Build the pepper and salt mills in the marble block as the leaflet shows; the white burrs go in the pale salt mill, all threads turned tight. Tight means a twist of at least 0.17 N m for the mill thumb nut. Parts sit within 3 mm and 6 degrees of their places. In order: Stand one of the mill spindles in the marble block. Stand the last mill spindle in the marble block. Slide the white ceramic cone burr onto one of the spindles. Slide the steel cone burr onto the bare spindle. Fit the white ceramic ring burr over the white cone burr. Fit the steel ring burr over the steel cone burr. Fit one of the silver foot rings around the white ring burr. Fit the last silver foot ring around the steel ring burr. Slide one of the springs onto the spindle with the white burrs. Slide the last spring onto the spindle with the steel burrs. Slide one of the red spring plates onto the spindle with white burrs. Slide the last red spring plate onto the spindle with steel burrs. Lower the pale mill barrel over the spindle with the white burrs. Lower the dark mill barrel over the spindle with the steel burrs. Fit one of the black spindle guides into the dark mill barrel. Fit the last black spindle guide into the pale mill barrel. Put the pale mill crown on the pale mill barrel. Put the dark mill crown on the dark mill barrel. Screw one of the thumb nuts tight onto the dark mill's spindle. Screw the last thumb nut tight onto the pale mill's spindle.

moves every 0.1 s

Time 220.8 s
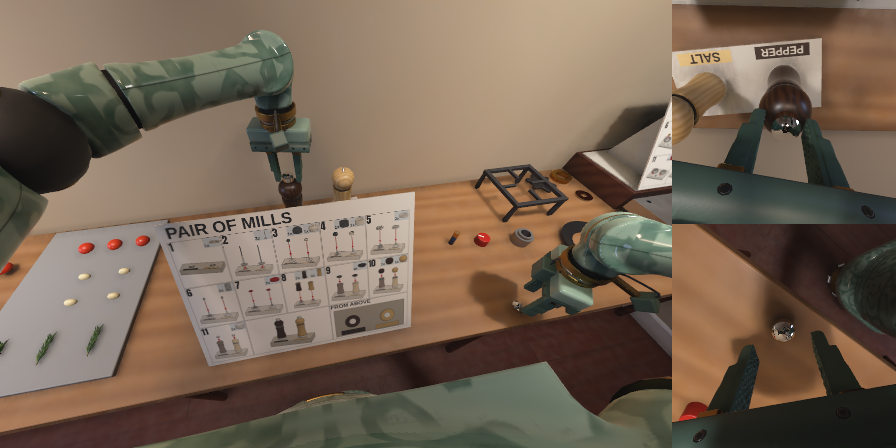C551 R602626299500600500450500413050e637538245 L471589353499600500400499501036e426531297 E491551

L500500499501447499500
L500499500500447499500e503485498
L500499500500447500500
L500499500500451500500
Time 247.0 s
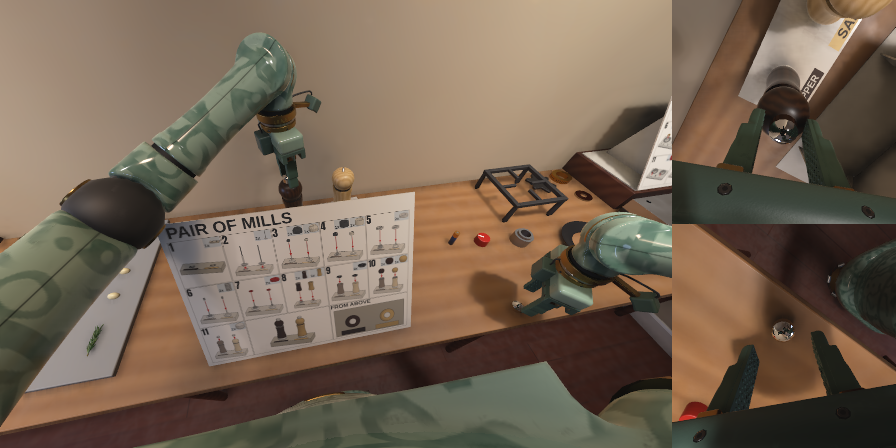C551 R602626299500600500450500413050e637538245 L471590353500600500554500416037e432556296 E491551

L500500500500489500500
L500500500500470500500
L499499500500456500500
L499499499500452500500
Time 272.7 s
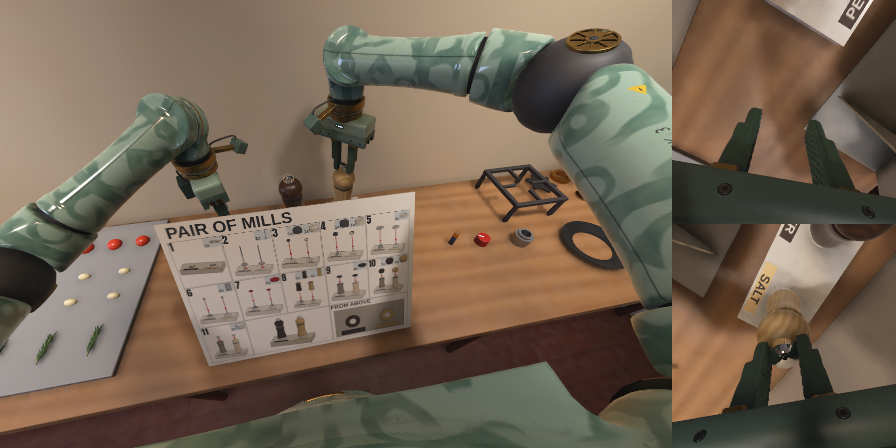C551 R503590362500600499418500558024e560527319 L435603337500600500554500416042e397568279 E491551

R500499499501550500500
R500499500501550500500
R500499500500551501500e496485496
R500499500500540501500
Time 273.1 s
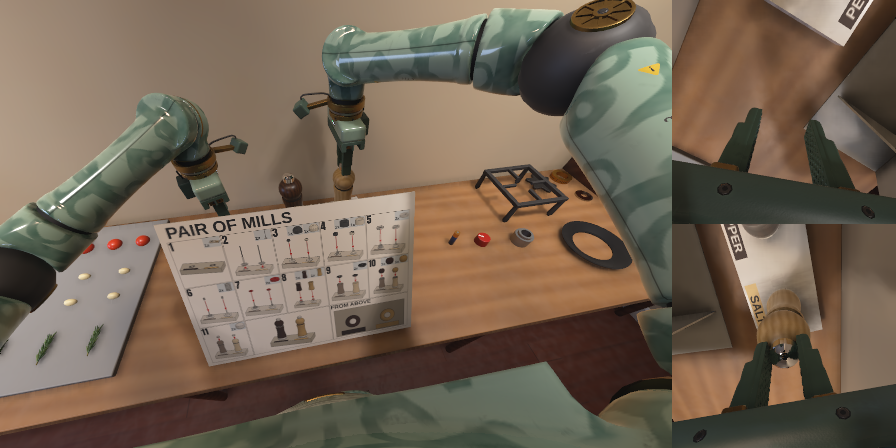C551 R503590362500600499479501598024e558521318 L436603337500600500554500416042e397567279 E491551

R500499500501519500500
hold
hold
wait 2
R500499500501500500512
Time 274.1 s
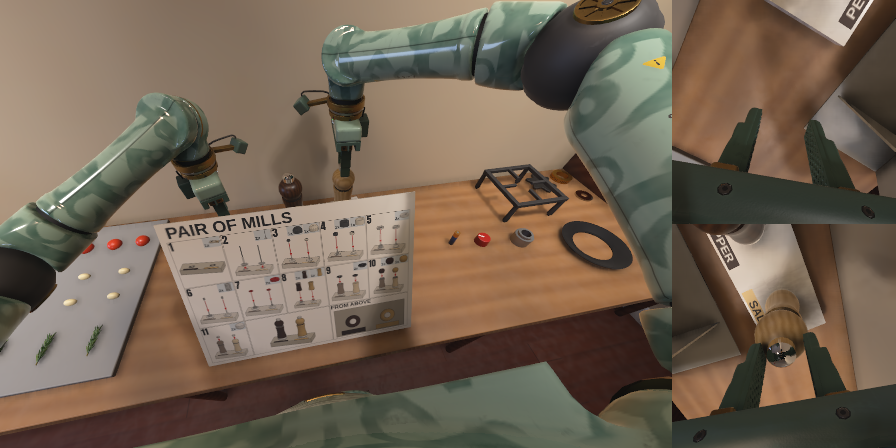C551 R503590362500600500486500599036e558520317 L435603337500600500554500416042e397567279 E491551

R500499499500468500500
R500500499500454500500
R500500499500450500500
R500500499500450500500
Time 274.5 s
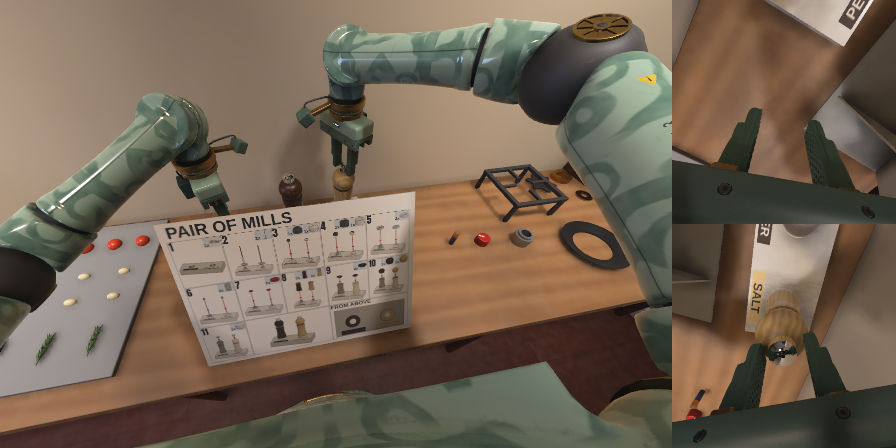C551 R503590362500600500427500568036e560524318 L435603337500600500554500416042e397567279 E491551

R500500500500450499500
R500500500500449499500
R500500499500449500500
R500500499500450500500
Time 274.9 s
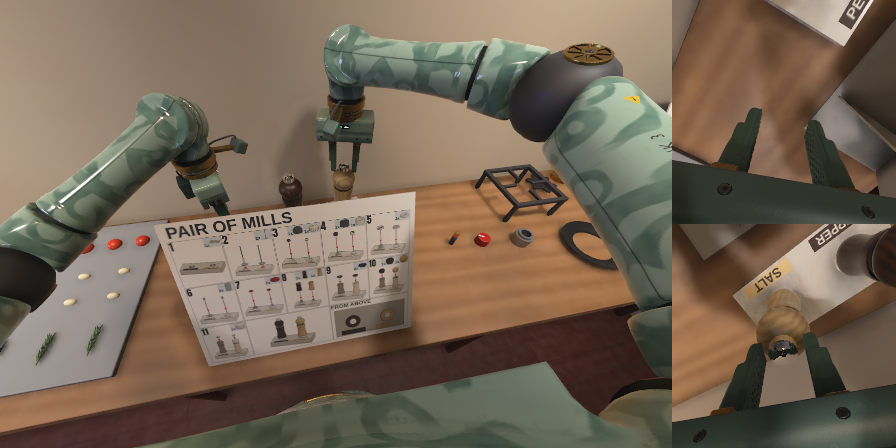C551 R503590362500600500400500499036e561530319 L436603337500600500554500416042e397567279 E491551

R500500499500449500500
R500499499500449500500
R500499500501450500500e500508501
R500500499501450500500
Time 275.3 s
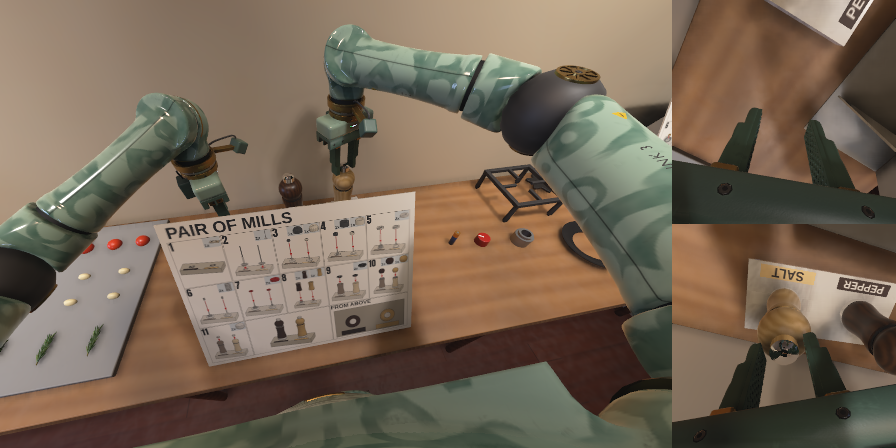C551 R503590362500600500429500430036e561535319 L435603337500600500554500416042e397568279 E491551

R500500499500449500500
R501500499500449499500
R500500500501450499500
R500500500501450500500
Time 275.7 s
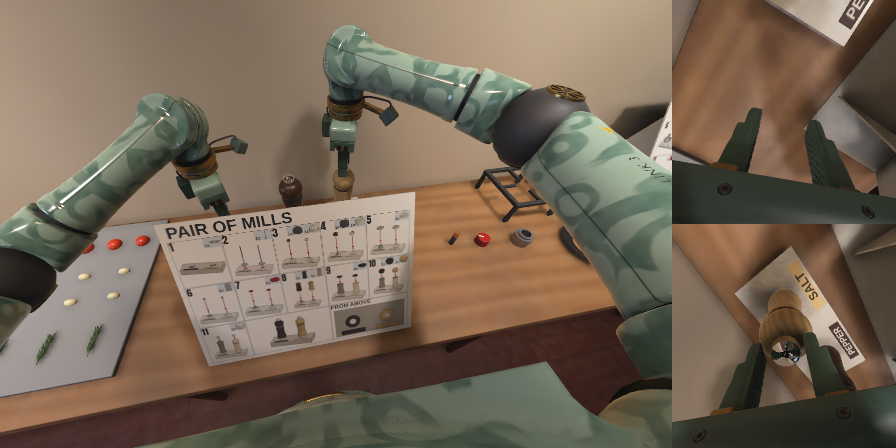C551 R503590362500600500488500401036e561540319 L435603337500600500554500416042e397568279 E491551

R500500499500449500500
R500499499500449500500
R500500499500449500500
R500500499501450500500
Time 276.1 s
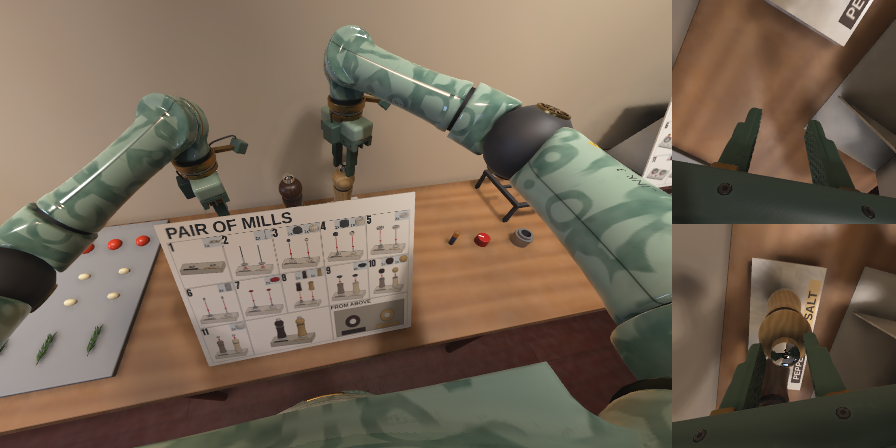C551 R503590362500600500568500427036e560545319 L435603337500600500554500416042e397568279 E491551

R500499499501450500500
R500499499500450499500
R500500500500450499500
R500500500500461500500
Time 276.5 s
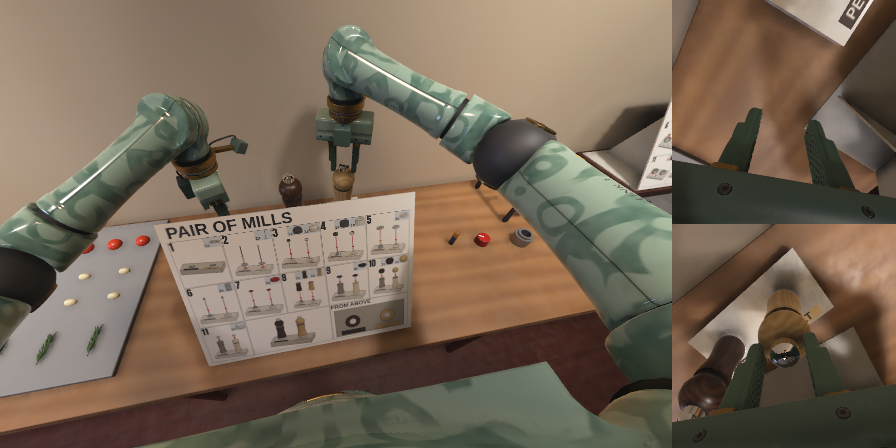C551 R503590362500600500600500492036e559549319 L436603337500600500554500416042e397568279 E491551

R500500499501481500500
R500500499
R500499499500500500500
R500499500500500500464
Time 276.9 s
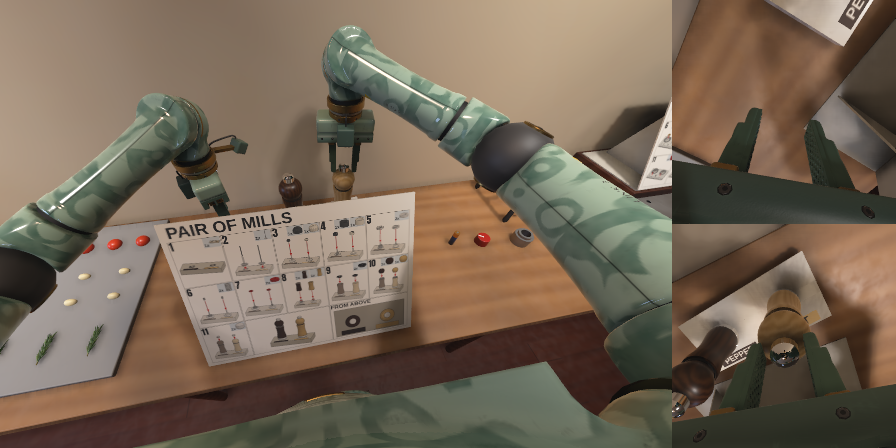C551 R503590362500600500600500501036e558550319 L435603337500600500554500416042e397568279 E491551

hold
R500500499
hold
R500500499500512500500
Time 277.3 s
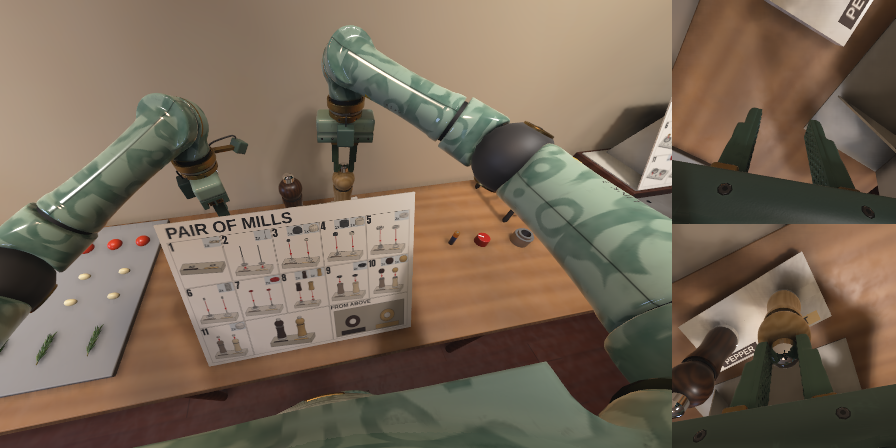C551 R503590362500600500600500501024e558550319 L435603337500600500554500416042e397568279 E491551

R500500499500532500500
R500500499500546501500
R500500500499550501500
R500500500499550501500
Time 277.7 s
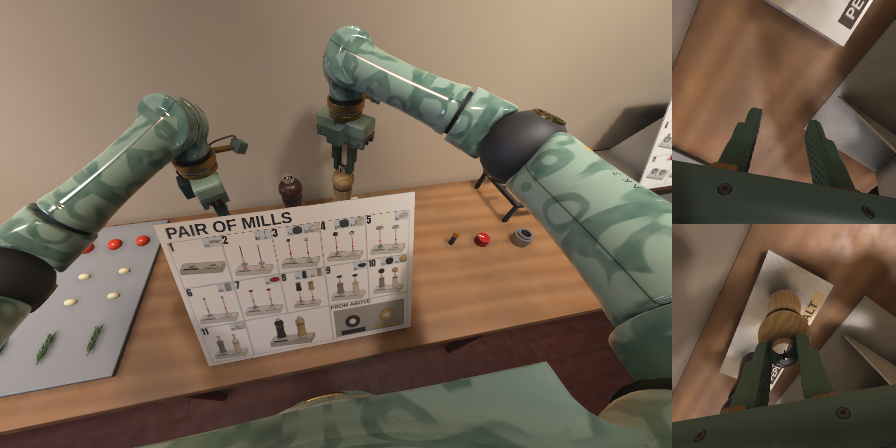C551 R503590362500600500578500437024e560546319 L435603337500600500554500416042e397568279 E491551

R500500500500551500500
R500500499500551500500
R500500500500551500500
R500500500500551500500
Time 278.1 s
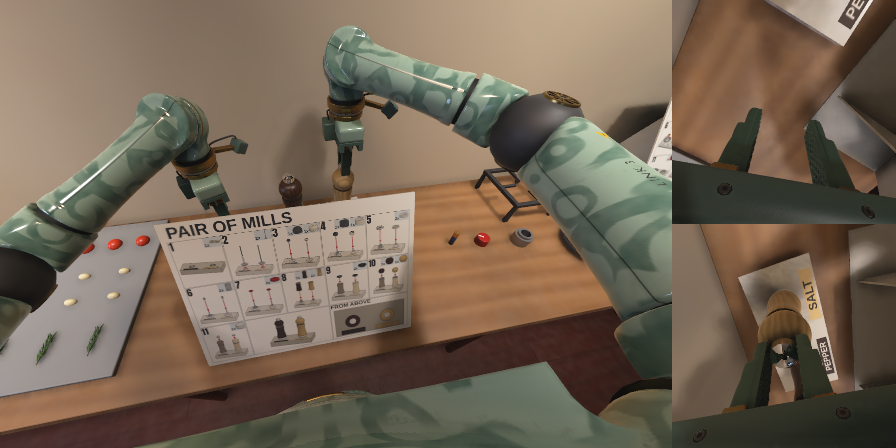C551 R503590362500600500521500402024e561541320 L435603337500600500554500416042e397568279 E491551

R500500500500551500500
R500500500500550501500
R500500500500550501500
R500500500500551500500
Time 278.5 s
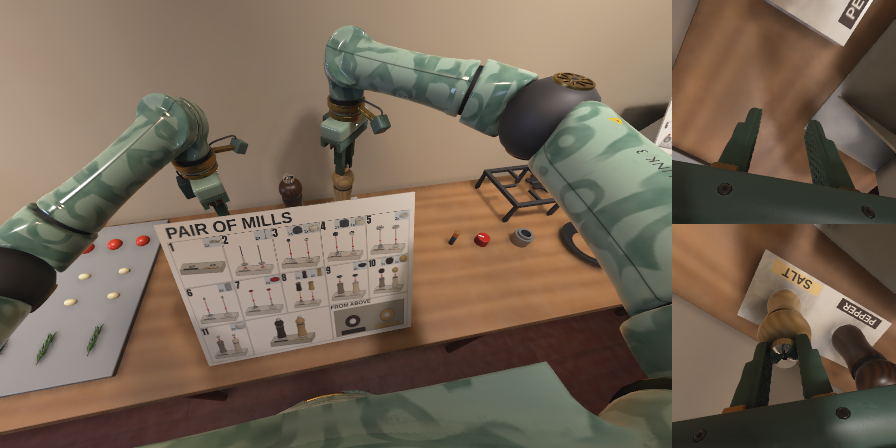C551 R503590362500600500440500420024e561536320 L435603337500600500554500416042e397568279 E491551

R500500500500551500500
R500500500500551500500
R500500500500551500500
R500499500500550501500
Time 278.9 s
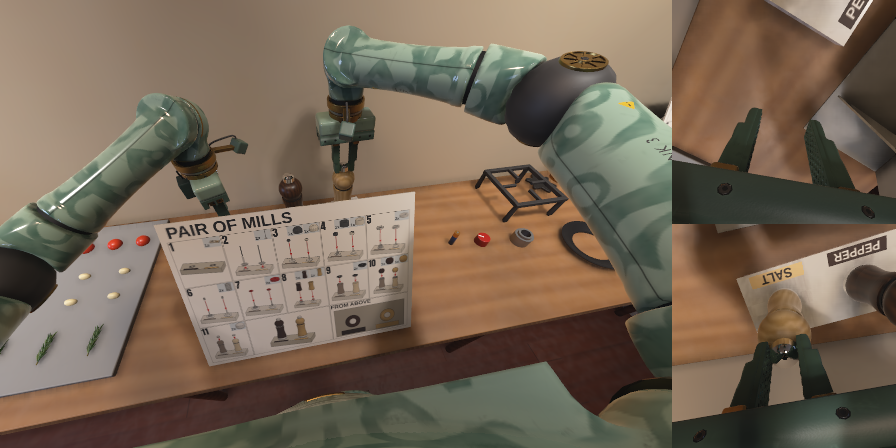C551 R503590362500600500401500485024e561532319 L435603337500600500554500416042e397568279 E491551

R500499500500550501500
R500499500500551500500
R500499500500551500500
R500499500500550501500
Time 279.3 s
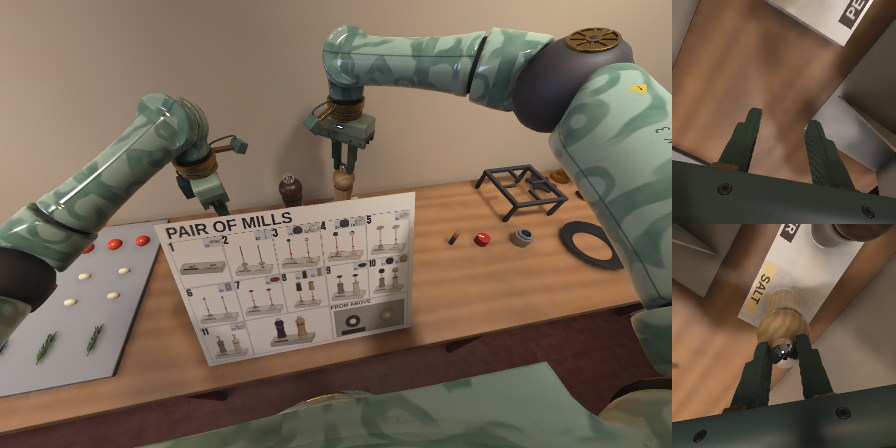C551 R503590362500600500418501558024e560527319 L435603337500600500554500416042e397568279 E491551

R500499500501551501500
R500499500501551500500
R500499500500550500500
R500499500500539501500
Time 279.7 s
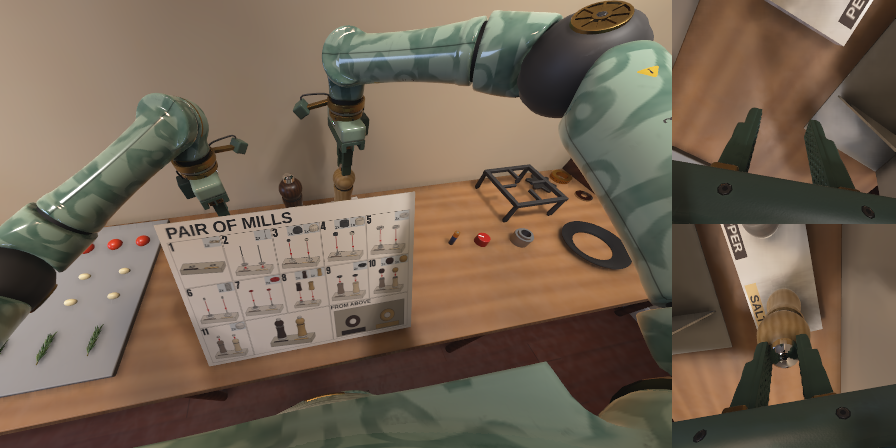C551 R503590362500600499479501598024e559522318 L435603337500600500554500416042e397568279 E491551

R500499500501519501500
R500499500501505500500
hold
hold
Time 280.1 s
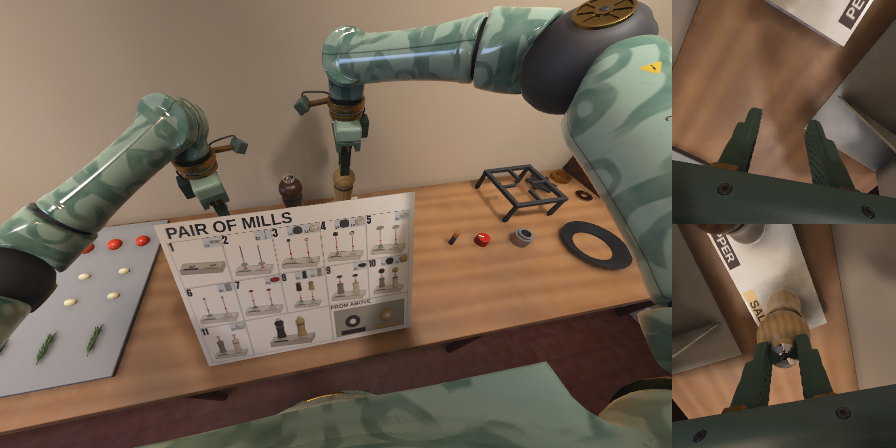C551 R503590362500600500489500599024e558521317 L435603337500600500554500416042e397568279 E491551

R500499500501499500512
hold
hold
R500500499500500500500
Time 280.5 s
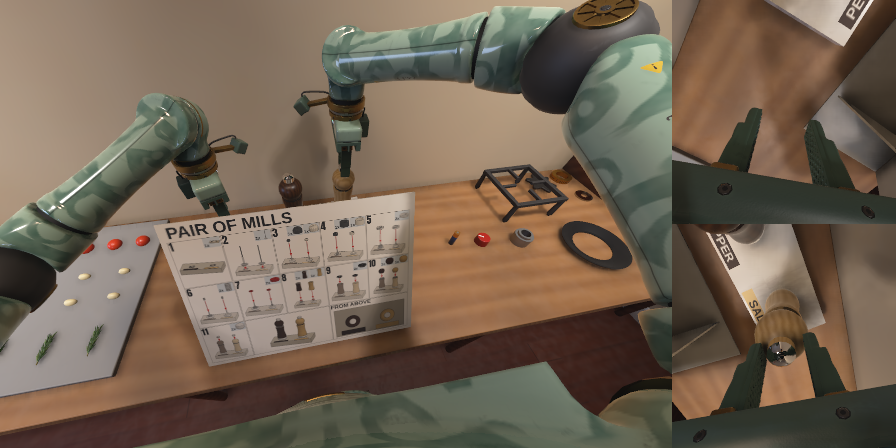C551 R503590362500600500488500599036e558521317 L435603337500600500554500416042e397568279 E491551

R500500499500489500500
R500500499500468500500e503505501
R500500499500454500500
R500500499500450500500
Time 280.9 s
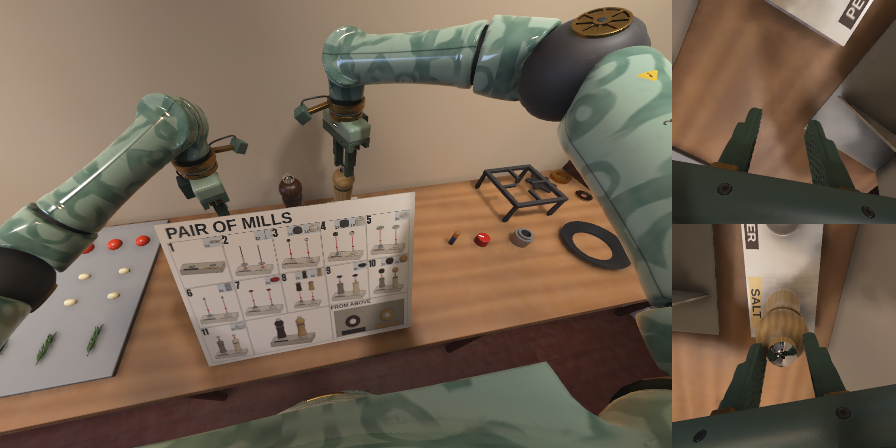C551 R503590362500600500441500581036e559523318 L435603337500600500554500416042e397568279 E491551

R500499500500450500500
R501499500500450499500
R501500499500449499500
R500500499500449500500
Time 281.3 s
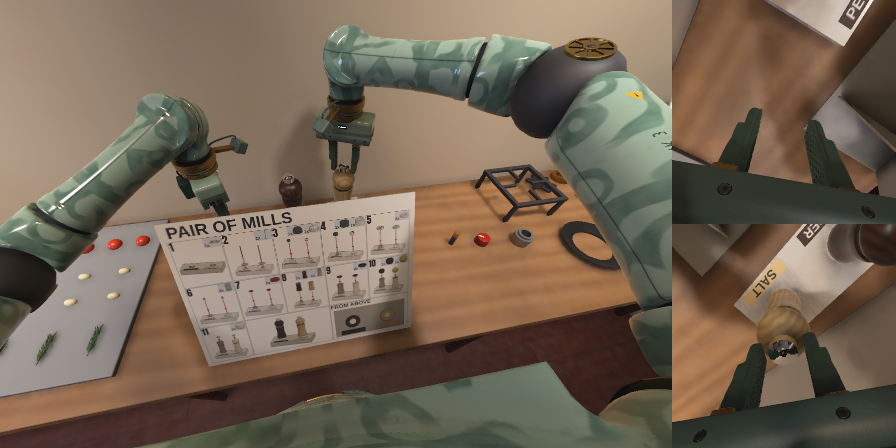C551 R503590362500600500402500517036e561529319 L435603337500600500554500416042e397568279 E491551

R500500499500450500500
R500500499500450500500
R500500499500450500500
R500500500501449500500
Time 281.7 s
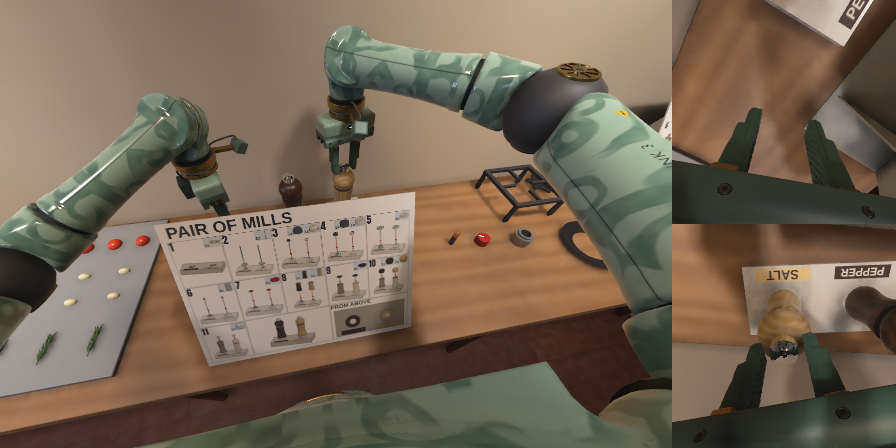C551 R503590362500600500417500445036e561534319 L435603337500600500554500416042e397568279 E491551

R500500500501449500500
R500500499500450500500e498507501
R500499499500450499500
R500499499501449499500
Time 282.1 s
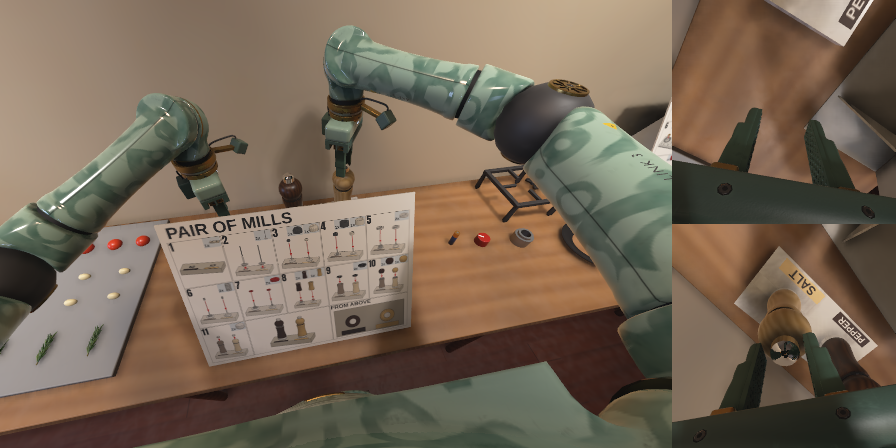C551 R503590362500600500479500402036e561538320 L435603337500600500554500416042e397568279 E491551

R500500499500449500500
R500500499500450500500
R500500500501450500500
R500500500500450500500
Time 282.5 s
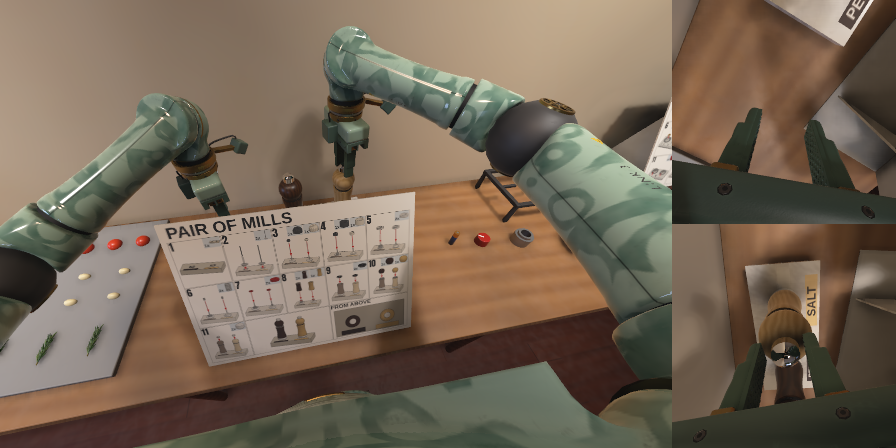C551 R503590362500600500552500415036e561543319 L435603337500600500554500416042e397568279 E491551

R500499499500449500500
R500500499501449500500
R500500499501449500500
R500499499500450500500
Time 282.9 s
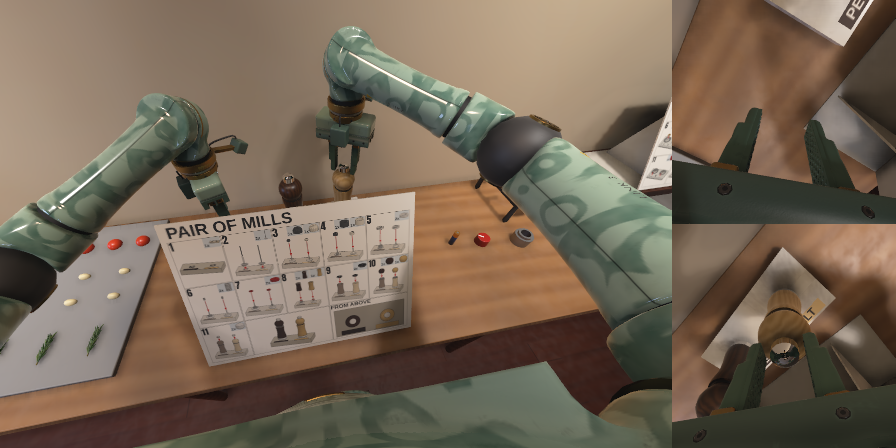C551 R503590362500600500597500476036e560548319 L435603337500600500554500416042e397568279 E491551

R500500499500461500500
R500500500500482500500
hold
R500499499501500500500
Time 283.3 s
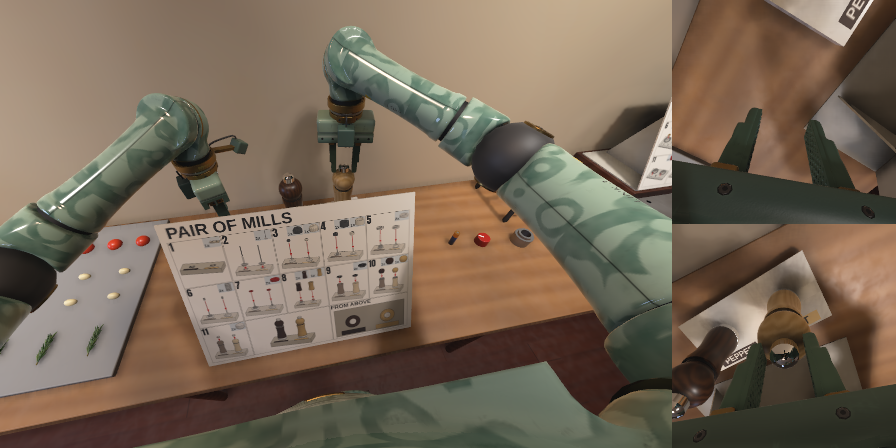C551 R503590362500600500600500501036e559550319 L435603337500600500554500416042e397568279 E491551

R499499499501500500464
hold
hold
hold
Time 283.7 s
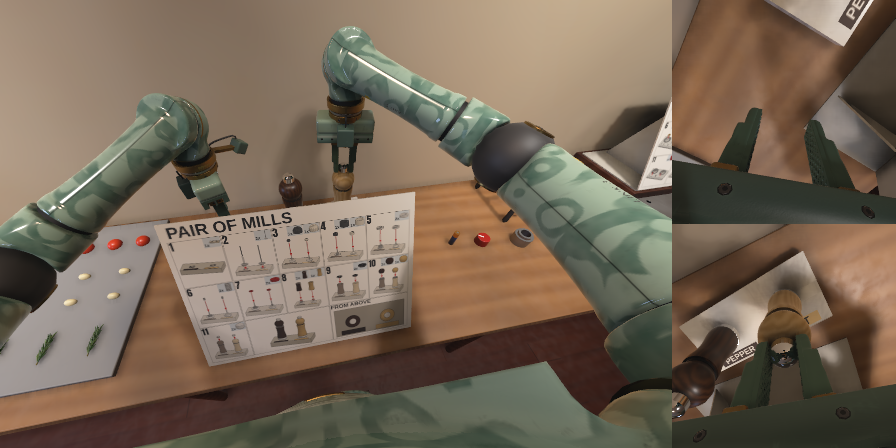C551 R503590362500600500600500501024e559550319 L435603337500600500554500416042e397568279 E491551

R501500500500512500500
R501500500500532500500
R500500499500546500500
R500500499499550500500
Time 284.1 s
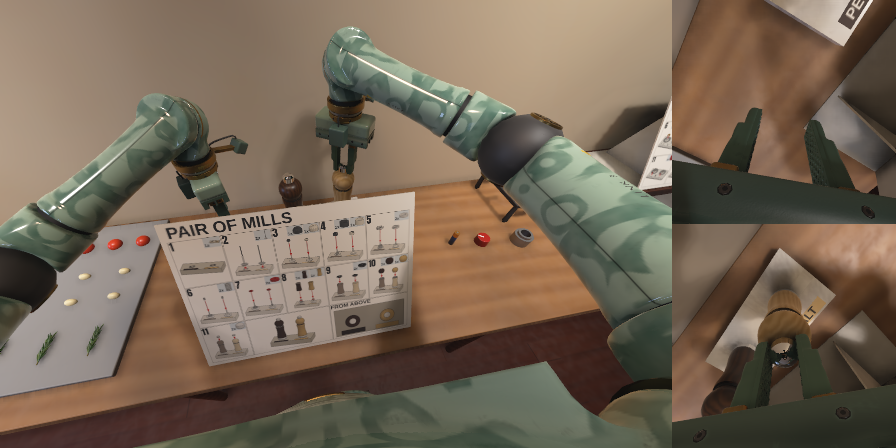C551 R503590362500600501588500452024e560547319 L435603337500600500554500416042e397568279 E491551

R500500500499550500500
R500500500500551500500
R500500500500551500500
R500500500500550500500
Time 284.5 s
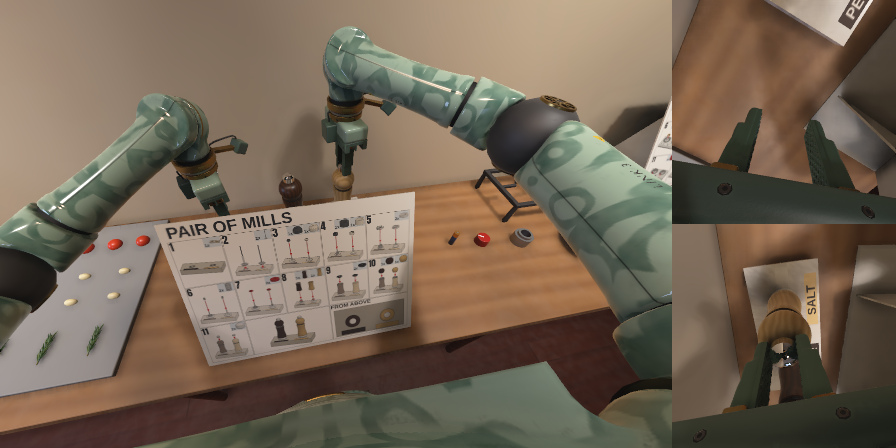C551 R503590362500600500530500405024e561542320 L435603337500600500554500416042e397568279 E491551

R500500500500550500500
R500500500500551500500
R500500500500551501500
R500500500500551501500
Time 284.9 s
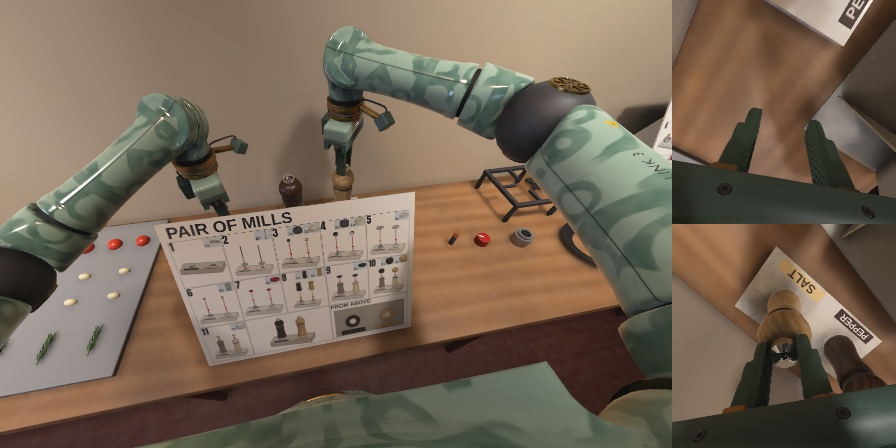C551 R503590362500600500464500407024e561538320 L435603337500600500554500416042e397568279 E491551

R500500500500550500500
R500499500500550500500
R500499500500551501500
R500499500500551501500
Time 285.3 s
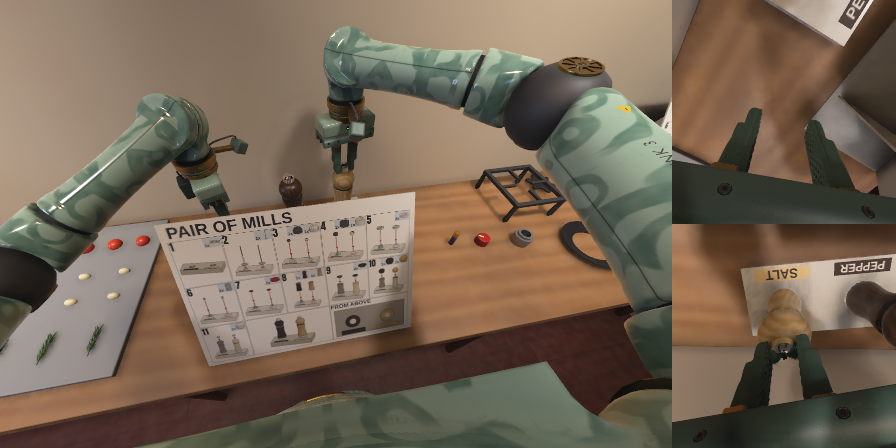C551 R503590362500600500406500466024e561533319 L435603337500600500554500416042e397568279 E491551

R500499499500551500500
R500499499500550500500
R500499500500550501500
R500499500500551501500
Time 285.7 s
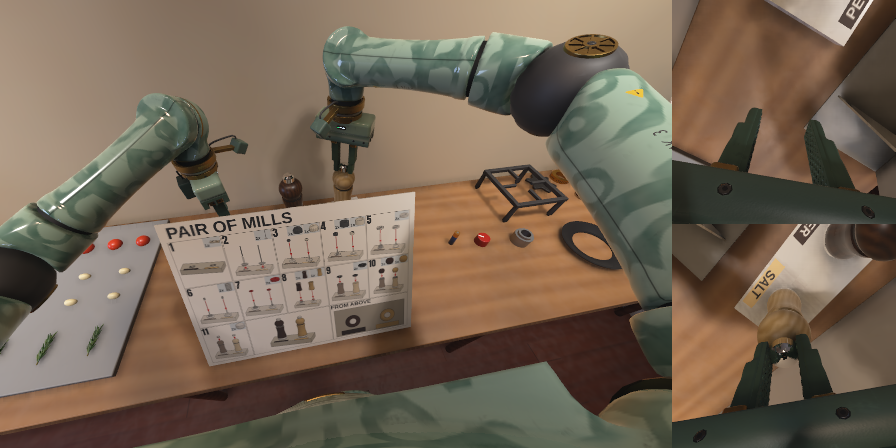C551 R503590362500600500409500541024e560528319 L435603337500600500554500416042e397568279 E491551

R500499500500551501500
R500499500500550501500
R500499500500550500500
R500499500501551500500
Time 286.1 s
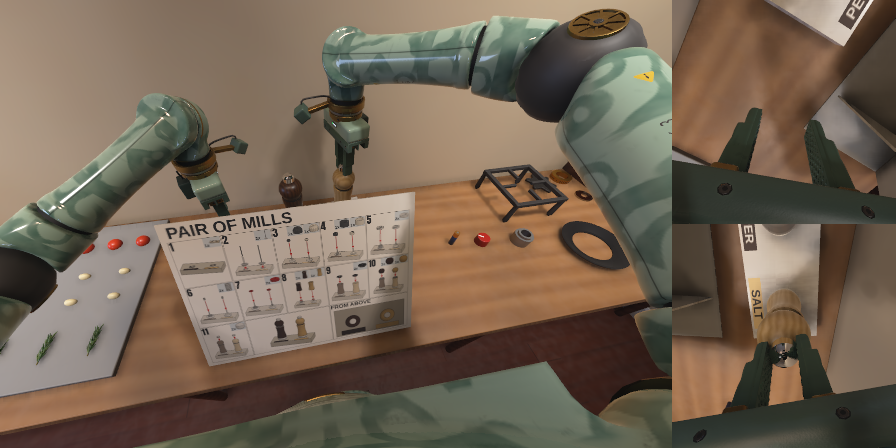C551 R503590362500600499463501593024e559523318 L435603337500600500554500416042e397568279 E491551

R500499500501540500500
R500499500501519500500
hold
hold
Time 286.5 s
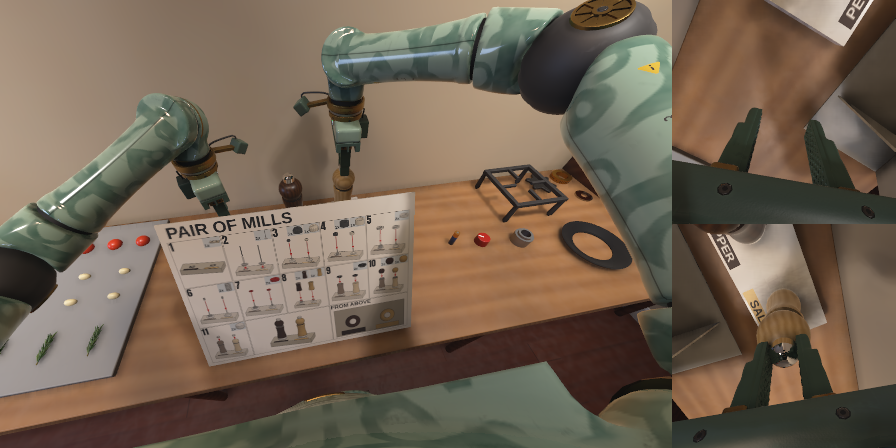C551 R503590362500600500488500599024e558521317 L435603337500600500554500416042e397568279 E491551

R500499500501500501512
hold
hold
R500500499500499500500
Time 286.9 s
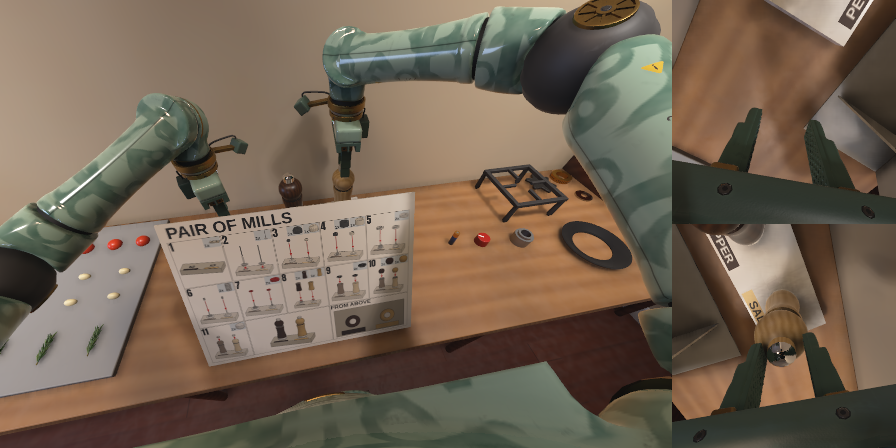C551 R503590362500600500488500599036e559521317 L435603337500600500554500416042e397568279 E491551

R500500499500496499500
R500499499500479499500
R500499499500460500500
R501500500500451500500
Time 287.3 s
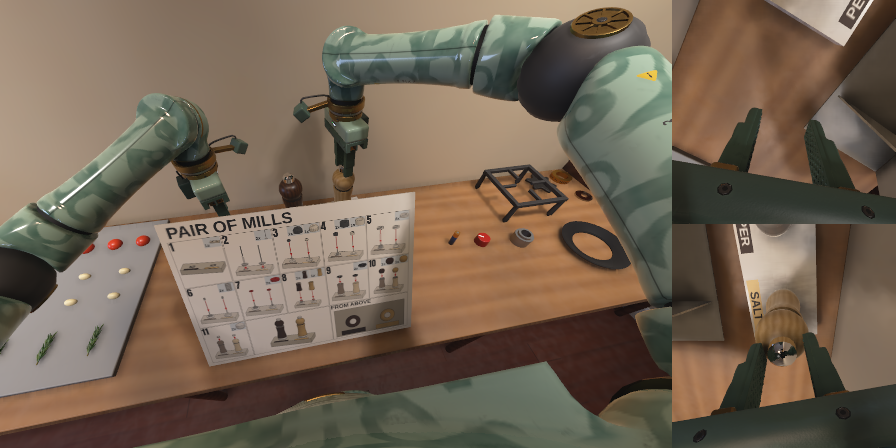C551 R503590362500600500458500591036e559523318 L436603337500600500554500416042e397568279 E491551

R501500500500449500500e503510502
R500500499500449500500
R500500499500449500500
R500500499500450500500
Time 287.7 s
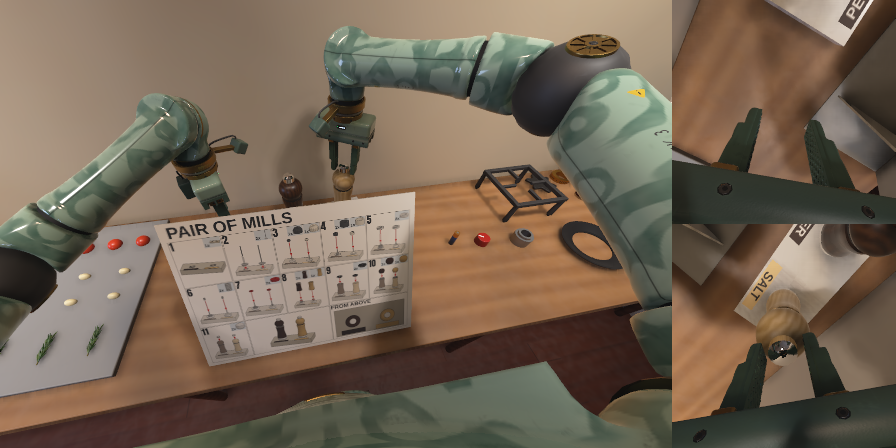C551 R503590362500600500404500527036e561528319 L435603337500600500554500416042e397568279 E491551

R500500500500450499500
R500500500501449499500
R500500499501449500500
R500500499500450500500
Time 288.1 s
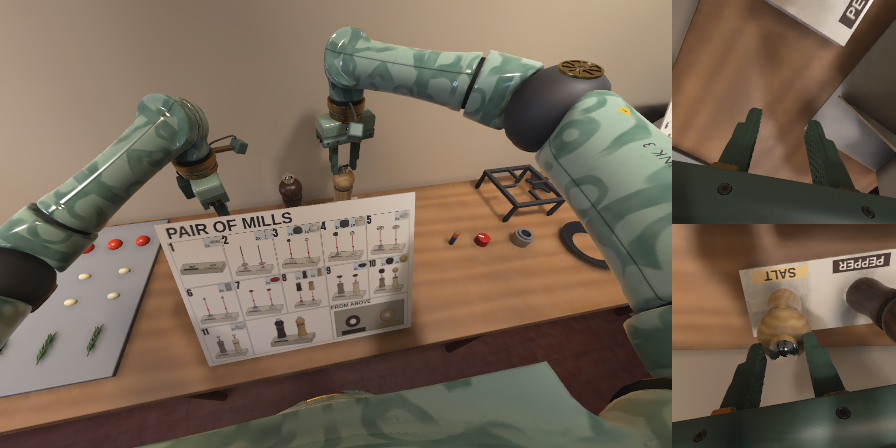C551 R503590362500600500412500453036e561534319 L435603337500600500554500416042e397568279 E491551

R500499499500450500500
R500499499500449500500
R501500499500450499500
R500500500501450499500
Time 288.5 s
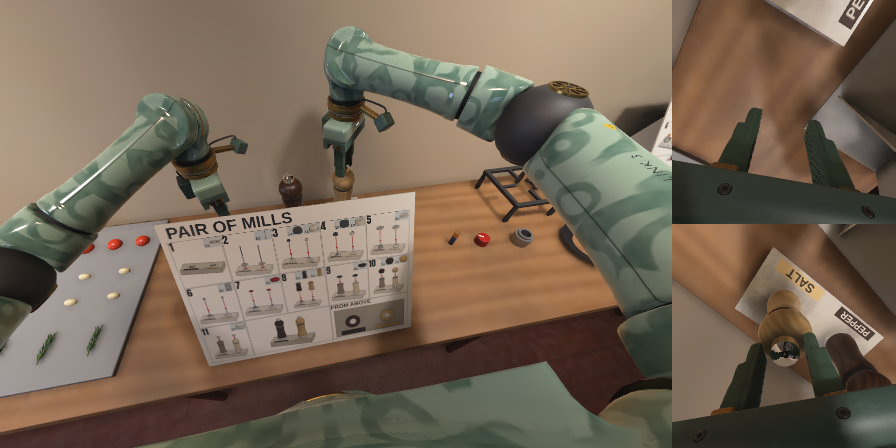C551 R503590362500600500469500405036e561539320 L435603337500600500554500416042e397568279 E491551

R500500500501449500500
R500500499500449500500
R500500499500450500500
R500500499500450500500
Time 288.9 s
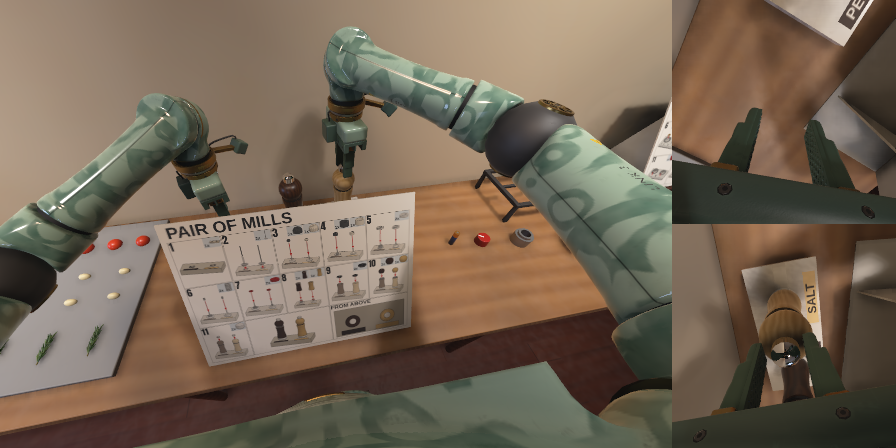C551 R503590362499600500544500410036e561544319 L435603337500600500554500416042e397568279 E491551

R500499499501449500500
R500499499501449500500
R499500499500450499500
R499500500500450499500
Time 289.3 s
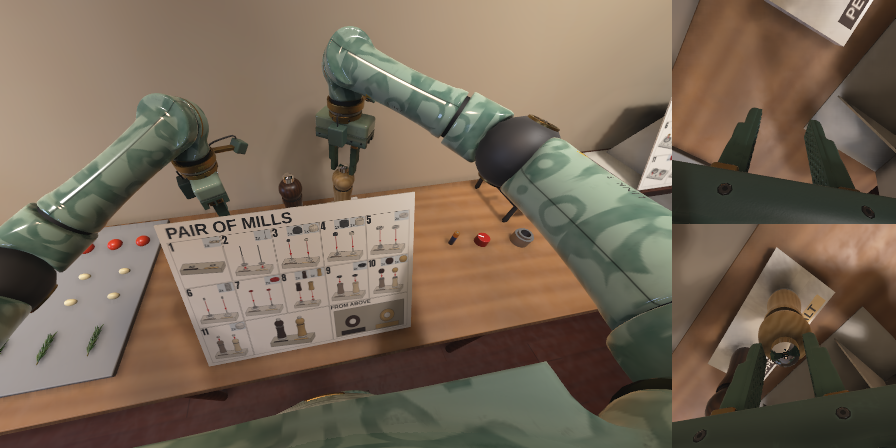C551 R503590362500600500594500466036e559548319 L435603337500600500554500416042e397568279 E491551

R500500500500453500500
R501500499501470500500
R500500499
R500499500500499500500
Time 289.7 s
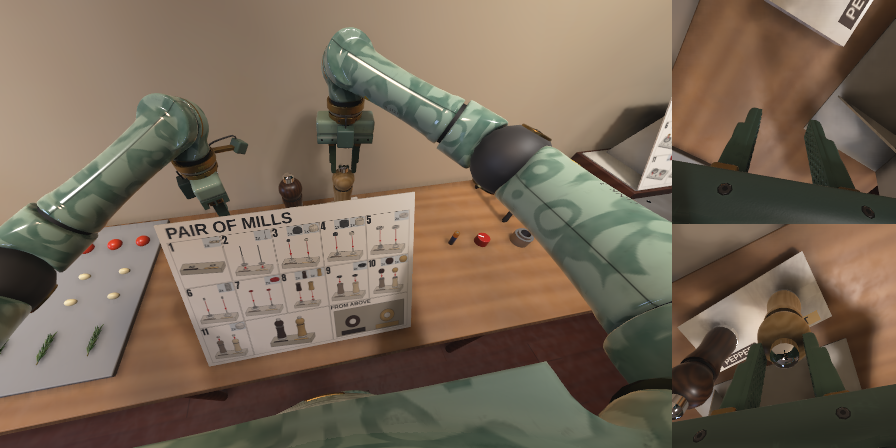C551 R503590362500600500600500501036e558551319 L435603337500600500554500416042e397568279 E491551

R500499500500500500465
hold
hold
R500499499
R500499499500504500500
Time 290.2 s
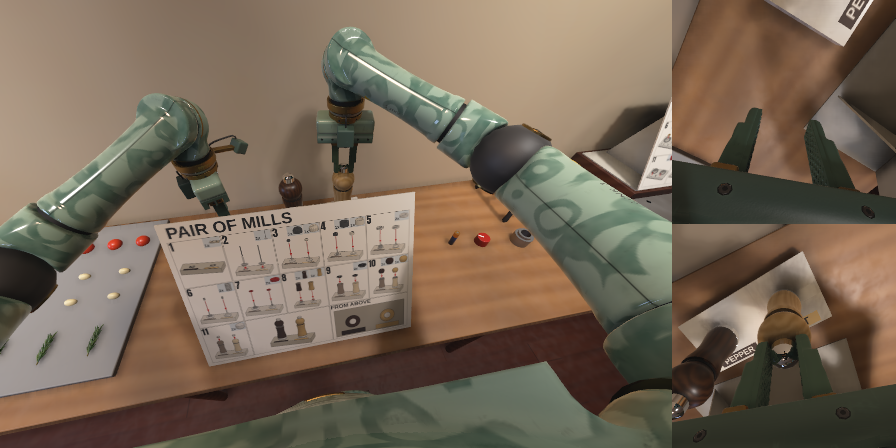C551 R503590362500600500600500502024e558551319 L435603337500600500554500416042e397568279 E491551

R500499499500523500500
R500499499500542500500
R500499499500551500500
R500499499500552501500
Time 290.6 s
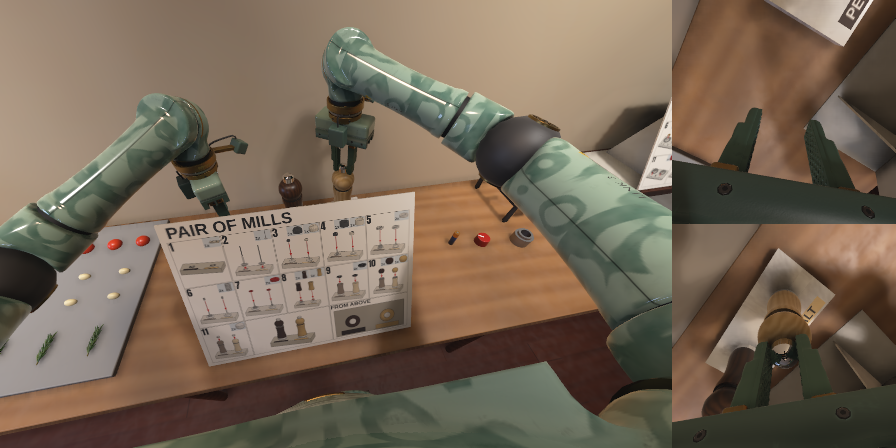C551 R503590362500600500587500451024e559547319 L435603337500600500554500416042e397568279 E491551

R500499500500553501500
R500499500500553500500
R500499500500552500500
R500499500500552501500
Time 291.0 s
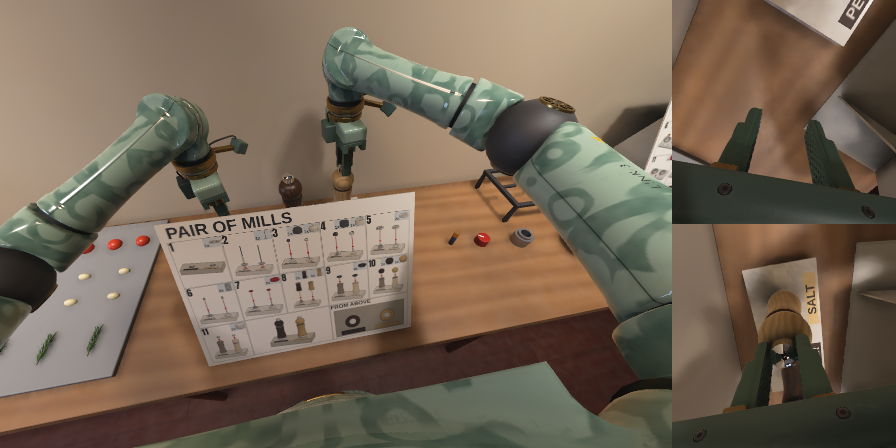C551 R503590362500600500526500403024e561542320 L435603337500600500554500416042e397568279 E491551

R500499500500553501500
R500499500500553500500
R500499500500553500500
R500499499500553500500
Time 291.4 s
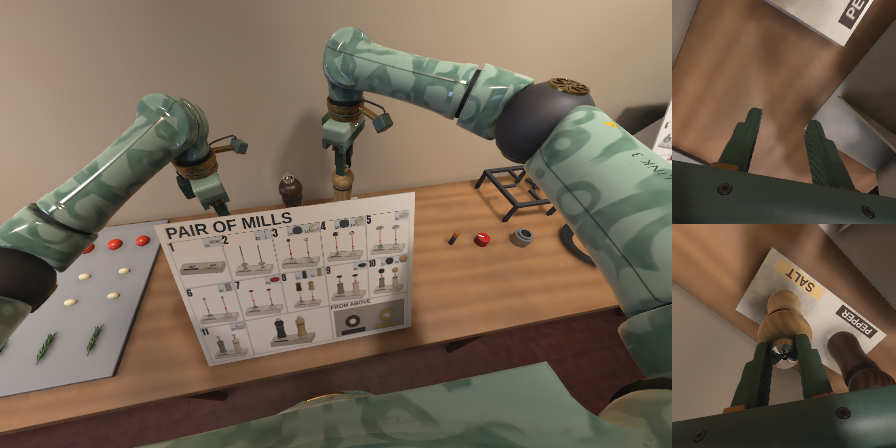C551 R503590362500600500449500414024e561537320 L435603337500600500554500416042e397568279 E491551

R500499499500553500500
R500499500500552501500
R500499500500552501500
R500499500500553501500
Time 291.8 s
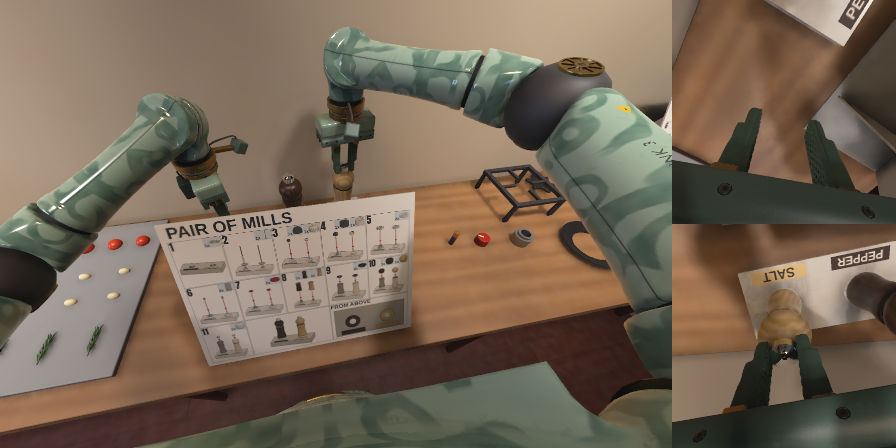C551 R503590362500600500403500476024e561532319 L435603337500600500554500416042e397568279 E491551

R500499499500553500500
R500499499500553501500
R500499500500553501500
R500499500500549501500
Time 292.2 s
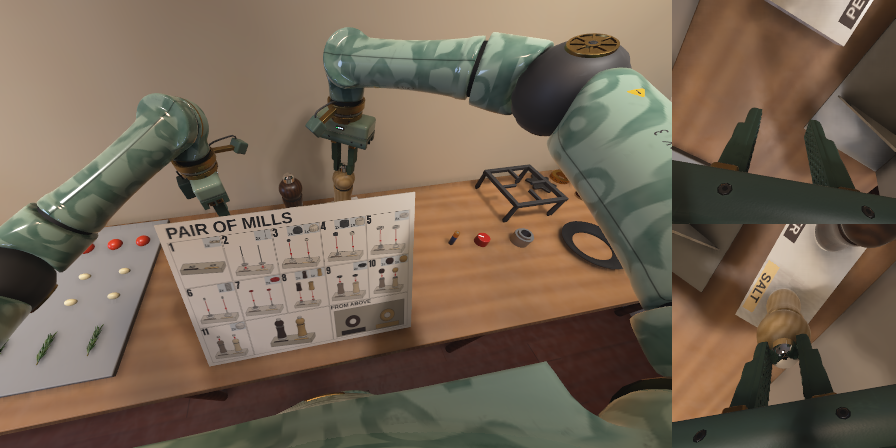C551 R503590362500600500410500544024e560527319 L435603337500600500554500416042e397568279 E491551

R500499500500531500500
R500499500500512500500
hold
hold
